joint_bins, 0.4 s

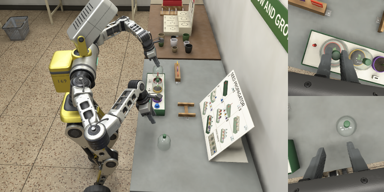R joints 78 75 -69 134 -107 90 66, 386 -282 173, 37 -5 -93, -14 -99 0, 42. L joints 90 49 -82 119 72 -88 -113, 459 164 190, 41 -3 -91, -5 -100 1, 17. Torso joints 423. Base. Camera 292 -1135 1065, 4 75 -66, 100 -7 -2

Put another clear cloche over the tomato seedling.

128 128 128 128 128 128 128 97 122 128 125 127 122 133 129 30 128 128 128 128
